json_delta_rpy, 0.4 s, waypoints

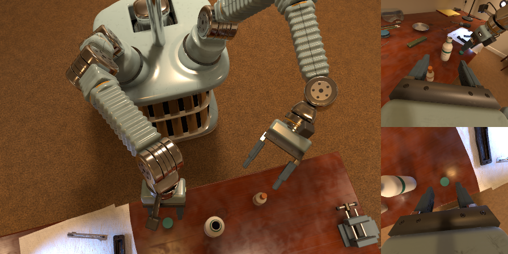R 660 -105 827, 35 -8 -93, -23 -97 0, 54. L 636 132 904, 58 -74 -35, -79 -62 0, 72. Camera 748 -67 1663, -33 8 -94, 24 97 0

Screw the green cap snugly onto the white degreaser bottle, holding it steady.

{"right": {"position": {"x": 4.2, "y": -0.6, "z": -8.0}, "rotation": {"roll": -0.1, "pitch": -0.4, "yaw": 0.0}}, "left": {"position": {"x": 21.9, "y": -76.2, "z": -16.1}, "rotation": {"roll": -0.1, "pitch": -0.1, "yaw": 9.8}, "grip": 0.84}}
